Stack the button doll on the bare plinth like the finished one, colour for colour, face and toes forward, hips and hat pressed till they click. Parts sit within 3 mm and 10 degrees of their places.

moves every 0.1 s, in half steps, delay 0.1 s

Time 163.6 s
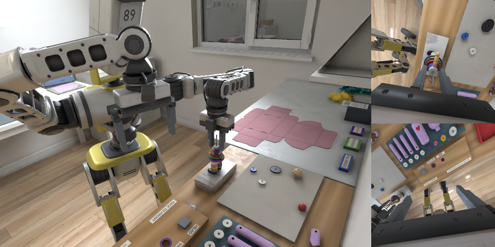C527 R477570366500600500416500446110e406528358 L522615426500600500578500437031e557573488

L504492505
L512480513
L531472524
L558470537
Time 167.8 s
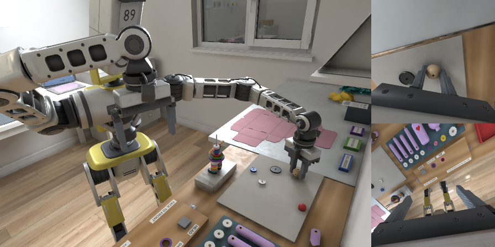C527 R477570366500600500416500446110e406528358 L594642420500600500539500408033e557580482

L442434506500524500500
L429432507500530500500
L425432506501534502500
L425438506501536502500
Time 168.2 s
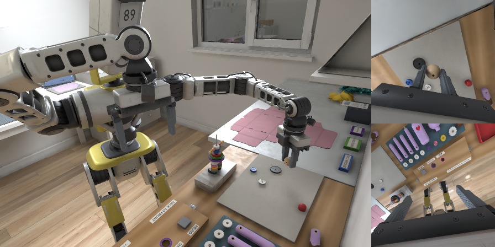C527 R477570366500600500416500446110e406528358 L584630421501600499524499403033e557577488

L427442506501538502500
L427446506501538502500
L429446505501536502500
L429448507501536502500
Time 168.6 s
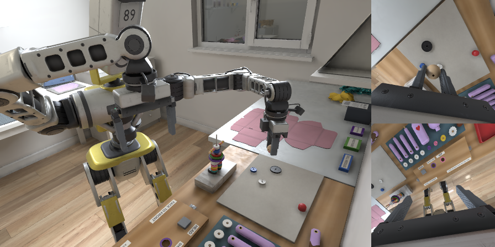C527 R477570366500600500416500446110e406528358 L568617422500600500496500400033e556574492

L428452508500536500500
L425454506500536500500
L422454505501536502500
L416454506501536502500e502480484
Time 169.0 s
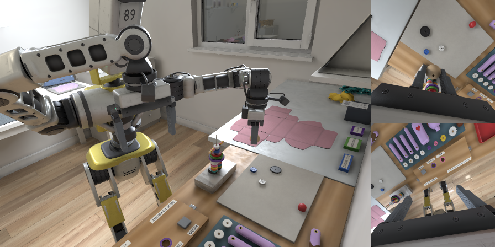C527 R477570366500600500416500446110e406528358 L552607424501600499469500405033e556572493

L410458506500536500500
L408466507500532500500
L412478507501528502500
L431490506501520502500
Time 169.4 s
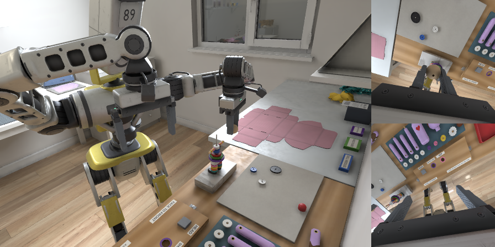C527 R477570366500600500416500446110e406528358 L531597425501600499443500418033e557568486

L454500503501512502500
L477502501
hold
hold
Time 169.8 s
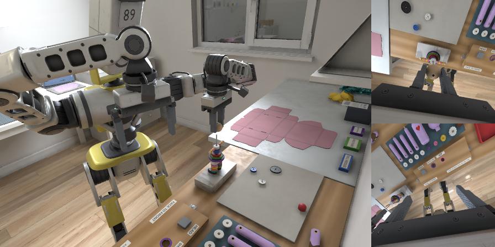C527 R477570366500600500416500446110e406528358 L522597426500600500437500422033e557567484

hold
L498504501500498500500
L496506501
L496512501
L498518501
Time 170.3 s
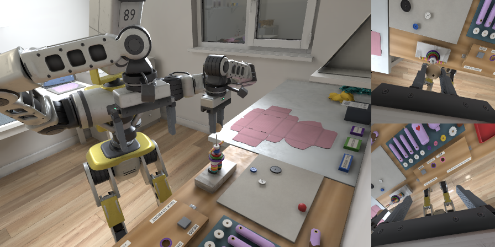C527 R477570366500600500416500446110e406528358 L522598426500600500438500422033e557567484

L500522500
L502528499
L500542500
L500552500
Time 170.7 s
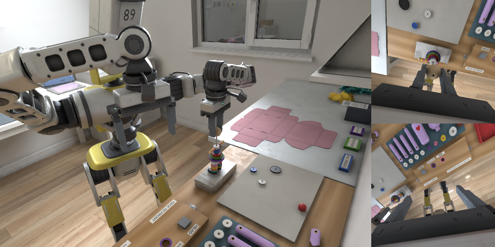C527 R477570366500600500416500446110e406528358 L522602426500600500438500422033e557569485

L500544500
L500528500
L500514500
L500504500
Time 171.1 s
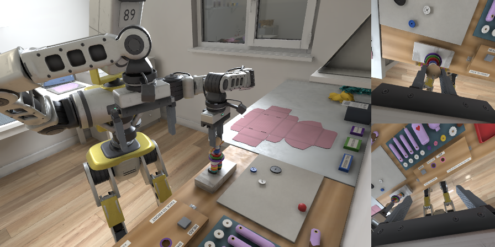C527 R477570366500600500416500446110e406528358 L522611426500600500438500422033e557572487

hold
hold
L500500500500500500510
hold
hold
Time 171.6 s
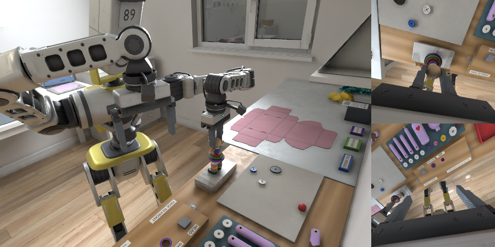C527 R477570366500600500416500446110e406528358 L522612426500600500438500422038e557572487

hold
L505496496
L514486488
L537484474500498500500
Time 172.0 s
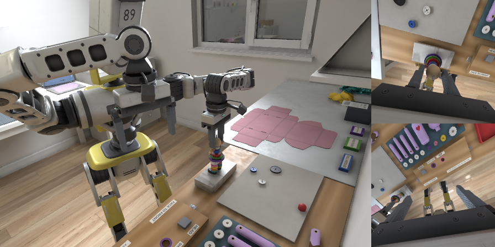C527 R477570366500600500416500446110e406528358 L523610425500600500438500422043e557572486

Re498500501 L563492459500496500500e502494488
L583506456500492500512
L592518461500486500500
L594534477502480499500
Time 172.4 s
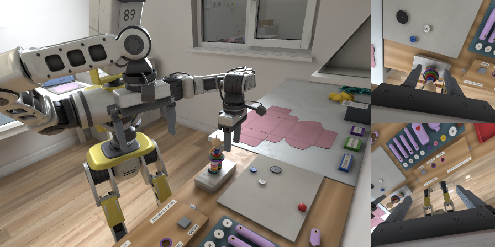C527 R477570366500600500416500446110e406528358 L539611416499600500443500418055e557572485

L593546495499476498500
L587556512499472498500
L580566528499470498500
L573570537499472498500
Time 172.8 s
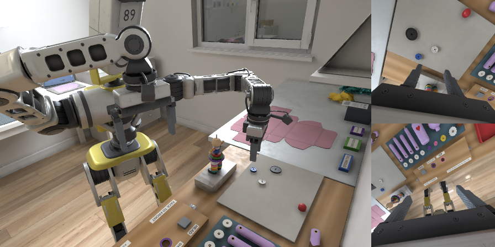C527 R477570366500600500416500446110e406528358 L558623418500600500460500408055e556575490

L569570543500472500500
L567568542500474500500
L565564539499478498500
L558552531499484498500
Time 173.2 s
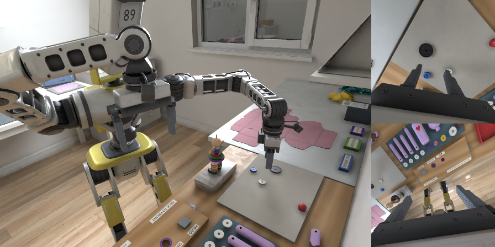C527 R477570366500600500416500446110e406528358 L571636426500600500477500403055e555577496

L544534519500488500500
L527518508
L512506502
hold
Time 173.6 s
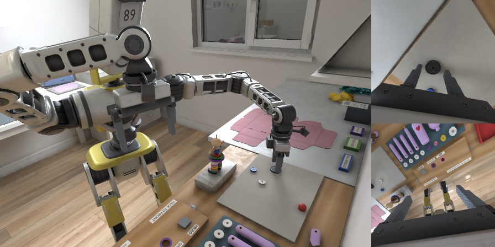C527 R477570366500600500416500446110e406528358 L579642430500600500484500401055e554578497

hold
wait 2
L497510499
L497520499
L498520501
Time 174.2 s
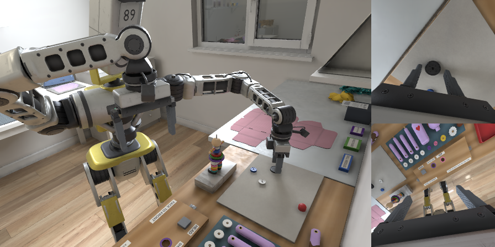C527 R477570366500600500416500446110e406528358 L579644430500600500484500401055e555579497

L500514500
hold
hold
L500500500500500500460
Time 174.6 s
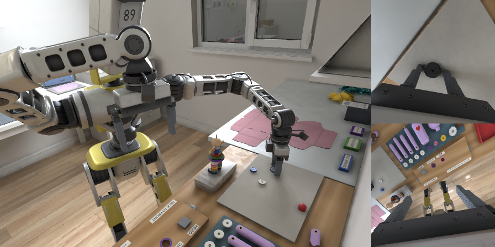C527 R477570366500600500416500446110e406528358 L579646430500600500484500401055e555579497

L500500500500500500460
L500500500500500500460
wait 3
L500500500500500500460
hold
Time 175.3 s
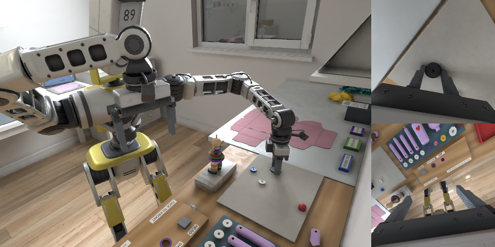C527 R477570366500600500416500446110e406528358 L579646430500600500484500401040e555579497

L500496500
L500478500
L498456501
L480432499
L460416497
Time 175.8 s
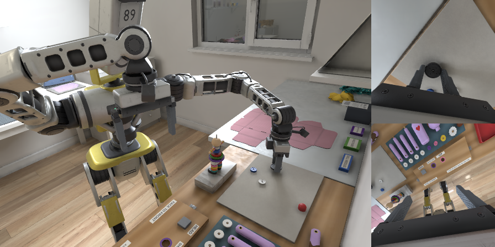C527 R477570366500600500416500446110e406528358 L579640430500600500484500401040e554578498

L442410495
L431416495
L423422496
Re500500500 L418426494e502482495
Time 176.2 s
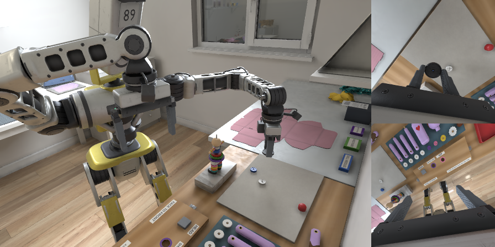C527 R477570366500600500416500446110e406528358 L568623429500600500484500401040e554575500

L415430493
L411434493
L407440494
L405446493
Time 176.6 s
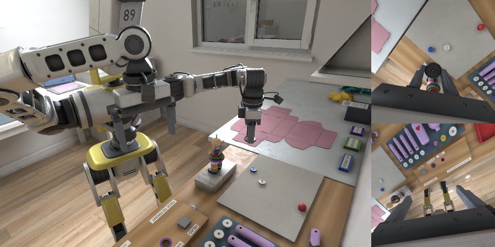C527 R477570366500600500416500446110e406528358 L549607428501600500484500401040e555572497

L404458491
L406470492
L425486496
L449500497
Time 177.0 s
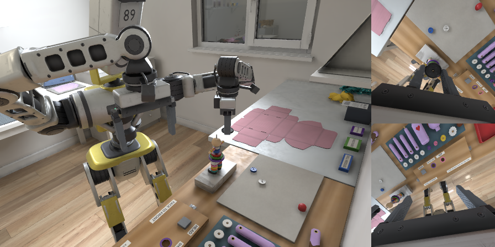C527 R477570366500600500416500446110e406528358 L529598426501600500484500401040e557569488

L473504498
hold
hold
hold
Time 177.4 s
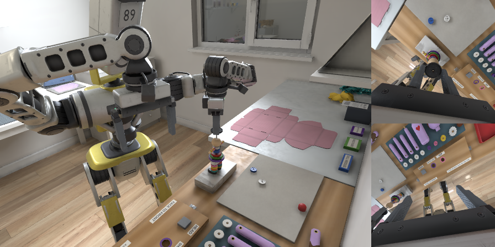C527 R477570366500600500416500446110e406528358 L522598426500600500484500401040e557568484

L499510498
L499520498
L499524498e499500509
L500522500e499500507
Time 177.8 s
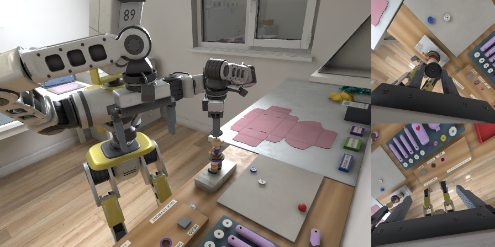C527 R477570366500600500416500446110e406528358 L522601426500600500484500401040e557568484

L500520500
L500520500
L500512500
hold
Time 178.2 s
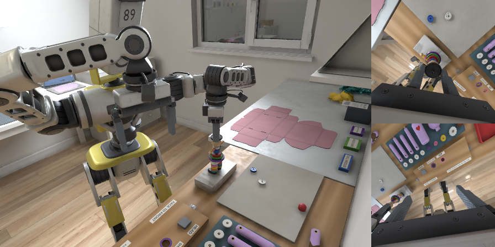C527 R477570366500600500416500446110e406528358 L522605426500600500484500401040e557569486

hold
L499500498500500500510
hold
L500500500
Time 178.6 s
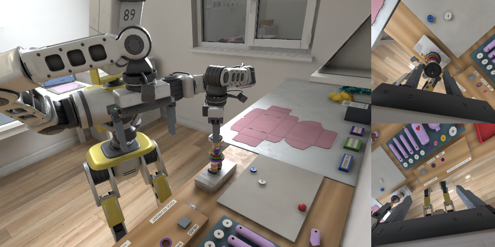C527 R477570366500600500416500446110e406528358 L522605425500600500484500401050e557569485

hold
L500496500
L500478500
L507466495
L535484475
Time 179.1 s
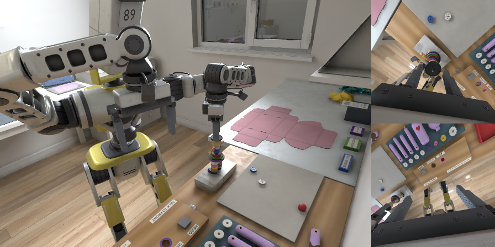C527 R477570366500600500416500446110e406528358 L522602425500600500484500401050e557569485

L566514454500500500486
L579536445
L580544442
L580548442
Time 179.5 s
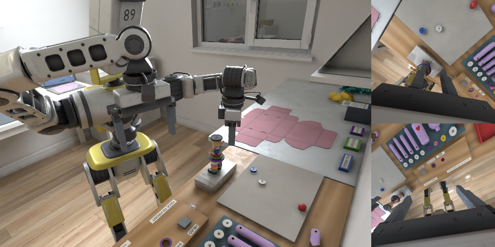C527 R477570366500600500416500446110e406528358 L538607414499600500484500401036e558571481

L580550442
L580552442e503510464
L578554443
L579554445
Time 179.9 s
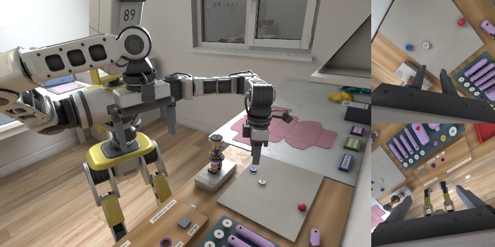C527 R477570366500600500416500446110e406528358 L553616404499600500484500401036e558574475

L579556445
L579558445
L576558443
L572558447
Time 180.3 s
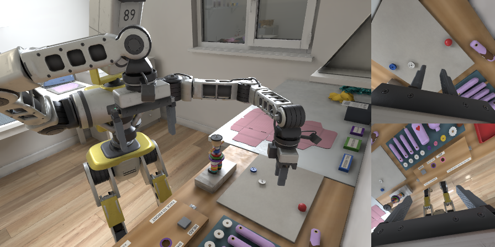C527 R477570366500600500416500446110e406528358 L570628392499600500484500401036e557577464

L567554452
L552544464
L533530476
L516516487
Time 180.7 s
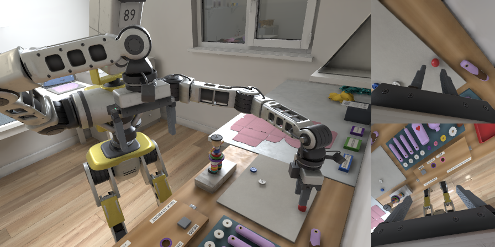C527 R477570366500600500416500446110e406528358 L582638383499600500484500401036e553581450

hold
L502500499
hold
L500502500
L500516500
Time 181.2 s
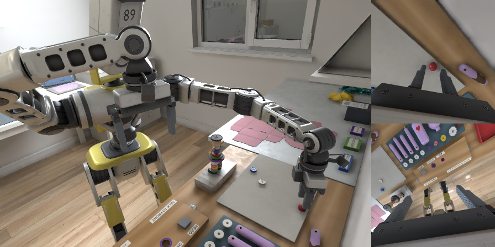C527 R477570366500600500416500446110e406528358 L584639382500600500484500401036e552582447

L500530500
L500530500
L500522500
hold
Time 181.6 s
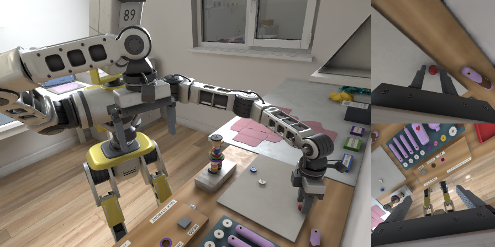C527 R477570366500600500416500446110e406528358 L584645382500600500484500401036e551584446

L499504498
L499500498
L500500500500500500464
hold
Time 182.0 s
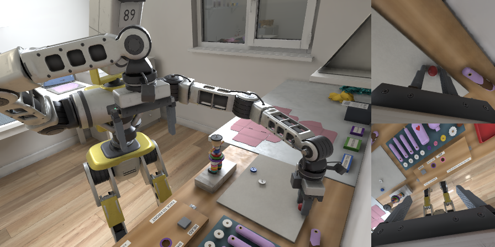C527 R477570366500600500416500446110e406528358 L584646382500600500484500401036e551584446

hold
hold
L496490501
L490470506
L477450518
